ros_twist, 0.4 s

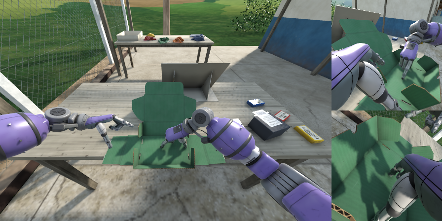R 454 -36 793, 0 1 -100, -1 100 1, 70, tips 15 -12 123, 15 102 125, 6 44 74, -10 40 66. L 451 189 895, -33 -64 -70, -72 65 -25, 71, tips 15 12 123, 15 -104 124, 6 -44 75, -10 -41 66. Base. Head 0 43. Camera 177 0 1291, 73 0 -68, 0 -100 0

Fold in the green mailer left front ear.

right_twist: {linear: {x: 0.000, y: 0.000, z: 0.000}, angular: {x: 0.00, y: 0.00, z: 0.00}}
right_gripper: {position: 0.056}
right_thumb: {thumb_x: 0.000, thumb_y: 0.000, thumb_z: 0.000}
right_index: {index_x: 0.000, index_y: 0.000, index_z: 0.000}
right_middle: {middle_x: 0.000, middle_y: 0.000, middle_z: 0.000}
right_ring: {ring_x: 0.000, ring_y: 0.000, ring_z: 0.000}
left_twist: {linear: {x: 0.030, y: -0.036, z: 0.004}, angular: {x: -0.39, y: 0.45, z: 0.44}}
left_gripper: {position: 0.071}
left_thumb: {thumb_x: 0.000, thumb_y: 0.000, thumb_z: 0.000}
left_index: {index_x: 0.000, index_y: 0.000, index_z: 0.000}
left_middle: {middle_x: 0.000, middle_y: 0.000, middle_z: 0.000}
left_ring: {ring_x: 0.000, ring_y: 0.000, ring_z: 0.000}
cmd_vel: {linear: {x: 0.000, y: 0.000}, angular: {z: 0.000}}
head: {pan: 0.00, tilt: 0.00}
